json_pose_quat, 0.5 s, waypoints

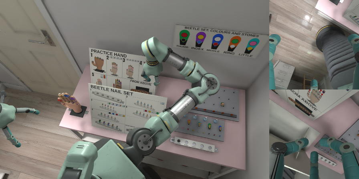R 258 -503 267, -3 0 -100, -78 -62 2, 28, tips 0 -22 147, 19 11 147, -19 11 147. L 441 98 398, 0 0 -100, 0 -100 0, 142, tips 0 82 147, 71 -41 147, -71 -41 147. Base. Camera -131 -108 1149, 41 -28 -87, -68 -73 -8
{"right": {"position": [0.258, -0.503, 0.267], "rotation": [0.005, 0.901, -0.434, -0.017], "gripper": 0.028, "thumb": [0.000, -0.022, 0.147], "index": [0.019, 0.011, 0.147], "middle": [-0.019, 0.011, 0.147]}, "left": {"position": [0.441, 0.098, 0.398], "rotation": [0.001, -1.000, -0.001, 0.001], "gripper": 0.142, "thumb": [0.000, 0.082, 0.147], "index": [0.071, -0.041, 0.147], "middle": [-0.071, -0.041, 0.147]}, "base": [0.000, 0.000, 0.000]}

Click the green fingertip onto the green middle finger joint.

{"right": {"position": [0.108, -0.647, 0.188], "rotation": [0.008, 0.720, -0.694, -0.011], "thumb": [0.000, -0.022, 0.146]}, "left": {"position": [0.441, 0.099, 0.398]}}
